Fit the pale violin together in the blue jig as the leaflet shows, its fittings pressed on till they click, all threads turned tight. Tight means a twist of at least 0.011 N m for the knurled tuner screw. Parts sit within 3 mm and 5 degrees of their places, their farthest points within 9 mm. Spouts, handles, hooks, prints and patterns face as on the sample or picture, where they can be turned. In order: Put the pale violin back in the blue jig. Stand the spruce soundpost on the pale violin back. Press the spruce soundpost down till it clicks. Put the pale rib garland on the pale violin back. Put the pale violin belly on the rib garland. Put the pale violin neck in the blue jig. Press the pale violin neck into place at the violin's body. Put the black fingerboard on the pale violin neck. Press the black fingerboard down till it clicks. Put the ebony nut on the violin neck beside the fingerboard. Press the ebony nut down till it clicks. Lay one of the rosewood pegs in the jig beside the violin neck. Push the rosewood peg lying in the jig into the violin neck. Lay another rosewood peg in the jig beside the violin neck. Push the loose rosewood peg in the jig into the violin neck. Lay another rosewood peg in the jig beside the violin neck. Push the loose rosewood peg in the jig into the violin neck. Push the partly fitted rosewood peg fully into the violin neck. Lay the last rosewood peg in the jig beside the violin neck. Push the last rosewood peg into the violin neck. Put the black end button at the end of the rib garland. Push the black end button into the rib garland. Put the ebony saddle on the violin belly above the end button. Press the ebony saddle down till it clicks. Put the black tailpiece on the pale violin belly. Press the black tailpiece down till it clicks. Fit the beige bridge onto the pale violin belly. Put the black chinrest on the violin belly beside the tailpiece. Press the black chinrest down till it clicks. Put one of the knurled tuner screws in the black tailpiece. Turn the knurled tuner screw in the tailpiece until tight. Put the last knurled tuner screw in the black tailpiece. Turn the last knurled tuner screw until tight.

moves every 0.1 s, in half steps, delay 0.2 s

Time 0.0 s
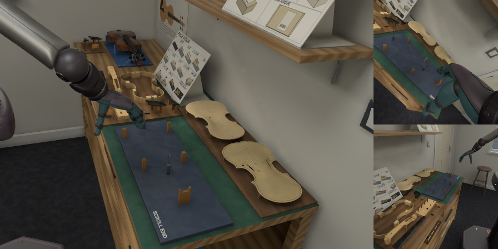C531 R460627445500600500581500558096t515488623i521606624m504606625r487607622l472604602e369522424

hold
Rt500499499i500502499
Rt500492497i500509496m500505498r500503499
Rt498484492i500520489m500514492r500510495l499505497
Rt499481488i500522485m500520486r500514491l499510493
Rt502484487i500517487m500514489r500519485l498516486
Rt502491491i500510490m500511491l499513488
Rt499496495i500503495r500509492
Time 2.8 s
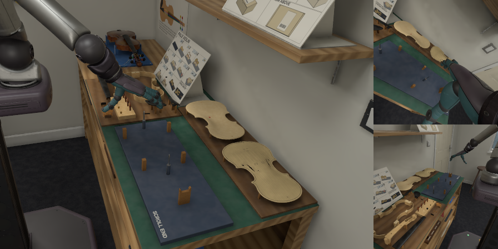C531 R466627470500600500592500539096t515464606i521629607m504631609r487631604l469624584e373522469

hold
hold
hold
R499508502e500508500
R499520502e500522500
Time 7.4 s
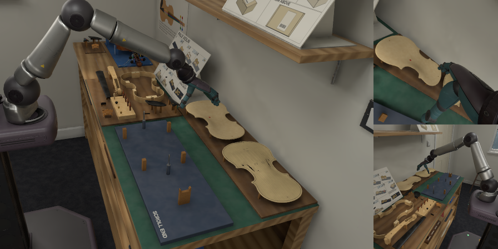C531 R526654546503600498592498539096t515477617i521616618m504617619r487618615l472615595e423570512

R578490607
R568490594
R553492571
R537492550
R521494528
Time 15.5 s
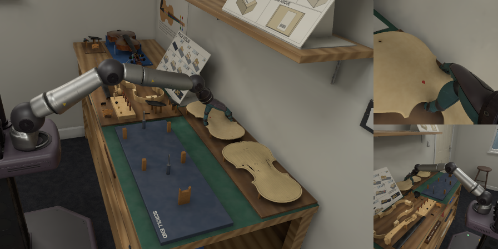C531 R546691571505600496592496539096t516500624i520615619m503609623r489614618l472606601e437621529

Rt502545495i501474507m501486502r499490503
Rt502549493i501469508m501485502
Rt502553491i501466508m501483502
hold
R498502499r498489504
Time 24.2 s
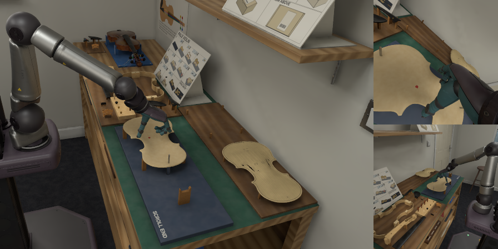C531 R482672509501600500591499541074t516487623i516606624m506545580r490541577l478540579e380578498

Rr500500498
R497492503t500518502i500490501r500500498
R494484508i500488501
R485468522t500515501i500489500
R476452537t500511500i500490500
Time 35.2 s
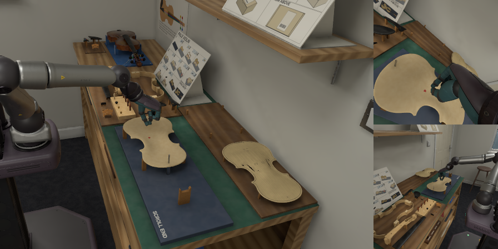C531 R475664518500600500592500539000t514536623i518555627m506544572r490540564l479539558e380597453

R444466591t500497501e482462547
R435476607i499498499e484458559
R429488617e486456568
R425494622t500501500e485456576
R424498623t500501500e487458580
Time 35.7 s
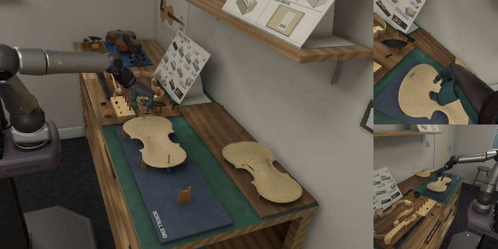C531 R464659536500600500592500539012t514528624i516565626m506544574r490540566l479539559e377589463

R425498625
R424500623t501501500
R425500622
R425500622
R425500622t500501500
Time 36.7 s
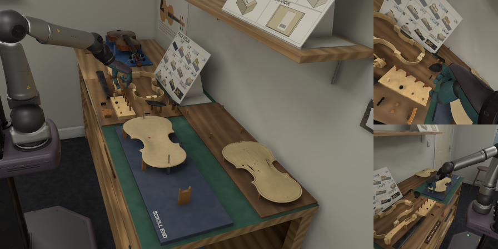C531 R435659585500600499592500539010t515530624i515565626m506544574r490540566l479539559e367576502

R441562596
R453576578
R465574556
R477562535e481518565
R485542522e500510536
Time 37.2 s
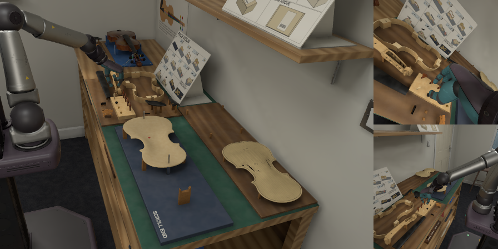C531 R424671605500600499592500539009t515530624i515565626m506544574r490540566l479539559e353579527

R492524509e507504516
hold
hold
hold
hold
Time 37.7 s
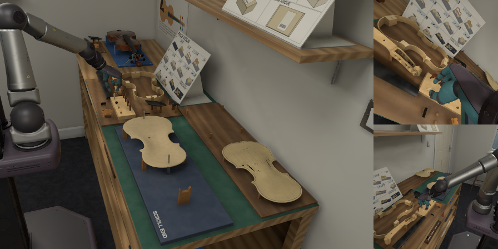C531 R422676608500600500592500539009t515530624i515565626m506544574r490540566l479539559e353580531

hold
hold
R501498496
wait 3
R501510496t500502500i500498500e506500505
R504522495t500504499i500496499m500500499e514500508
R504530495t500501500i499500500m500500501e520502511
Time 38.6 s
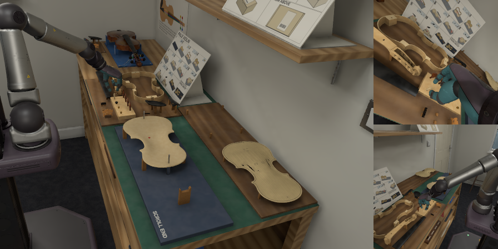C531 R422676607500600500592500539009t515530624i516565626m506544574r490540566l479539559e354580531

R503530497t500504499i500497499m500500499r500500499e521502509
R500520497t500505499i501495499m500500497r500500497l500500497e516500505
Rt500501500i500499500m499500500r499500500l501500500
Rt500503499i500497499m500500499r500500499l500500499
Rt500497501i500503501m500500502r500500502l500500502
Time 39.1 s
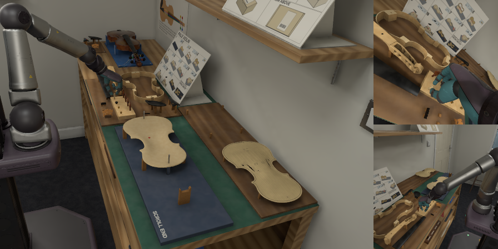C531 R423681607500600500592500539001t515536623i516560625m506544572r490540564l479539558e357580533

Ri500503501
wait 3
R500498500
hold
hold
R498500499
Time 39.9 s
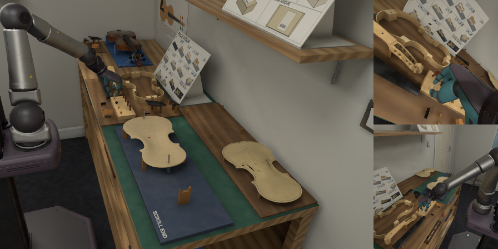C531 R423682607500600500592500539005t515533624i516563626m506543574r490540566l478539560e357580533

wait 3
Rt500505500i500496500
hold
Rt500505500i500495500
Rt500504500i501495500
Rt500504500i501495500
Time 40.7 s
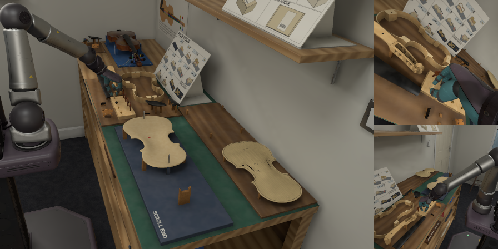C531 R423682607500600500592500539000t515537624i516560626m506543574r490540566l478539560e357580533

hold
Rt500504498i500495498r500500499
Rt501506497i501493497m500500497r500500497l501500497
hold
Rt500508498i501492498m500500497r500500497
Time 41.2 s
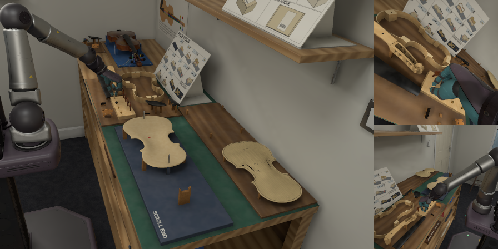C531 R423682607500600500592500539000t515539625i516556626m506543574r490540566l478539560e357580533

Rm500500497r500500497l500500498
Ri501491498m500500497l500500498
Rt501507498m500500497r500500497l500500498
hold
Rm500501498r500501498l500501498
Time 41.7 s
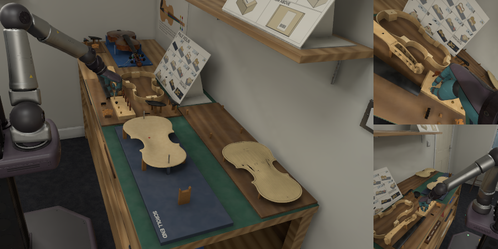C531 R423682607500600500592500539000t515539624i516556626m506544568r490540561l479539555e357580533

R500498497
R500494497
R500488497
R500484497
R500484497e493500497
hold
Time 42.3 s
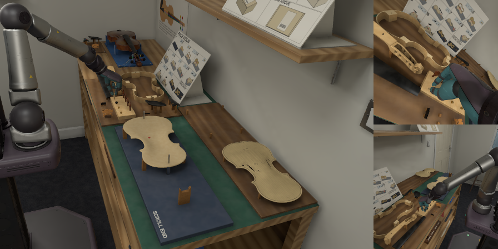C531 R423680607500600500592500539000t515539625i516555626m506545566r490541558l479540553e357580532

R498492499
hold
hold
hold
hold
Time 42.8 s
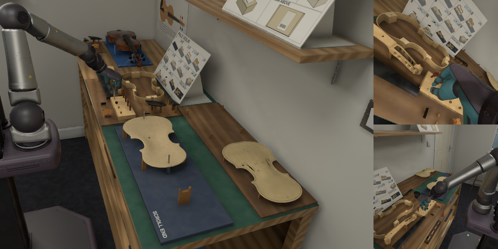C531 R423679607500600500592500539000t515539625i516555626m506545566r490541558l479540553e356580532

R500486497
R501470496e494496485
R509446482
R519428467
R532412444
R543404424
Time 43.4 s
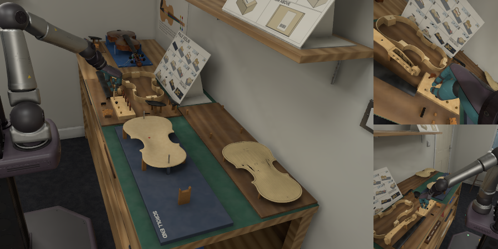C531 R424672605500600500592500539000t515539625i516555626m506545566r490541558l479540553e356578526

R554414405
R562432388
R568458377
R573478371
R574492370
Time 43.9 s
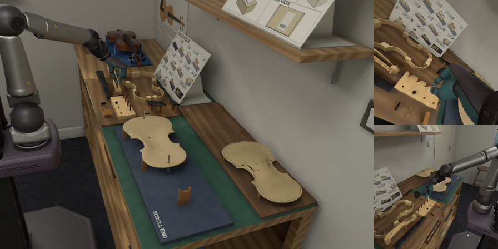C531 R434657587500600500592500539000t515539625i516555626m506545566r490541558l479540553e366576502

R574498370
R574500370e522528399
R575500368
R574500370
R573500368
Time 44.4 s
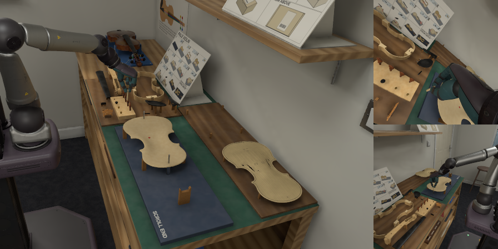C531 R449656561500600500592500539000t515539625i516555626m506545566r490541558l479540553e373581480

R573500368
R573502368
R574508370t502508498m500500499r499501499
R572520376
R563536389
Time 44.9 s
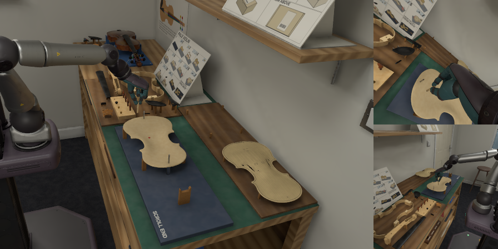C531 R464656535500600500592500539000t515539625i516555626m506545566r490541558l478540553e376589463

R551550408
R537550435
R522544456
R512528476
hold
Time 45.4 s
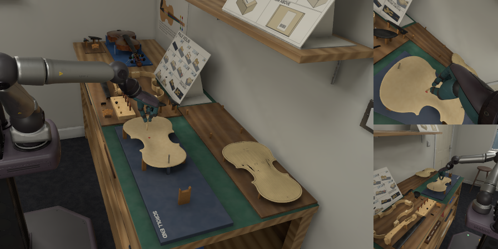C531 R474664518500600500592500539000t516539625i516555626m506545565r490542558l478540553e379596454

hold
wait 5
R499498502
R497498503
hold
R497500503
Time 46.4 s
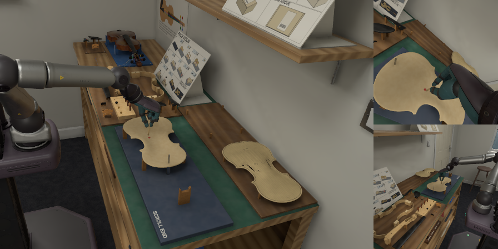C531 R475666516500600500592500539000t516539625i516555626m506545565r490542558l478540553e380596453

R499500502
hold
hold
R498502499501500496500
R497506500503500493500e492506491
R496510499508500491500e487508487
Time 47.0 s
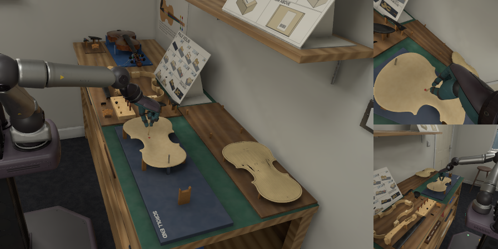C531 R475666517501600500592499539000t516539625i516555626m506545565r490542558l478540553e380596454

R497510500508500491500e487508487
R497508500506500492500e491504492
hold
hold
R498500499
